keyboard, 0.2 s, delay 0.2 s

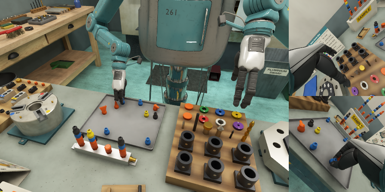R -114 503 595, 0 100 0, -16 0 -99, 3, tips 15 33 125, 16 58 127, 7 44 74. L 244 285 373, 0 100 0, 28 0 96, 96, tips 15 12 123, 21 -106 124, 4 -106 125. Base. Camera 533, -2 63 77, 100 2 0

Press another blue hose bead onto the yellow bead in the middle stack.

R> a2 r21 s9 x3 thumb 1 2 -1 index 1 -1 -2 middle 0 0 -1
